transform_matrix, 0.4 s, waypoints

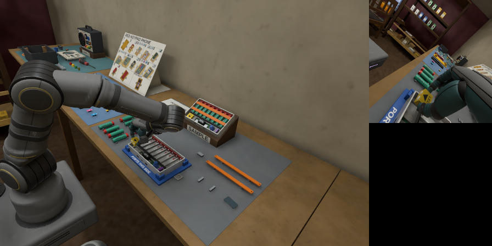R 364 -37 60, -10 30 -95, 0 95 30, 12, tips 13 22 104, 13 56 105, 5 37 53. Base. Camera 51 -585 508, 60 61 -52, 73 -68 6
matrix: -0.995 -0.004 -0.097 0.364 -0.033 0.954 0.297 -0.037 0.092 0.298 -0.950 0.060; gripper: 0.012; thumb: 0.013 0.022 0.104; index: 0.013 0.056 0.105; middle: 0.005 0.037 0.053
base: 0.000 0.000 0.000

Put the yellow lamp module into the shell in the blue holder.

matrix: -0.997 0.007 -0.074 0.362 -0.015 0.959 0.284 -0.036 0.073 0.284 -0.956 0.040; gripper: 0.000; thumb: 0.014 0.031 0.102; index: 0.014 0.047 0.103; middle: 0.005 0.036 0.054
